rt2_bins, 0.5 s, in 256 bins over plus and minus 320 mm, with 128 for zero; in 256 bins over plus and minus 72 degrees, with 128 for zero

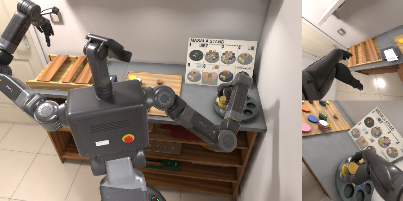R 201 -610 119, 1 0 -100, 100 4 1, 44, tips 14 16 124, 24 75 125, 6 75 125, -10 43 56, -22 42 51. L 492 242 466, 1 0 -100, -100 2 -1, 96, tips 15 12 123, 21 -106 124, 4 -106 125, -13 -107 122, -28 -104 102. Base. Camera -759 -54 1053, 74 -12 -66, -20 -98 -5

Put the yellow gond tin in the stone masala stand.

0 112 106 124 129 128 123 179 128 128 128 128 128 128 128 128 128 128 128 128 128 128 128 128 128 128 128 128 128 0 128 128 128 128 128 128 128 128 128 128 128 128 128 128 128 128 128 128
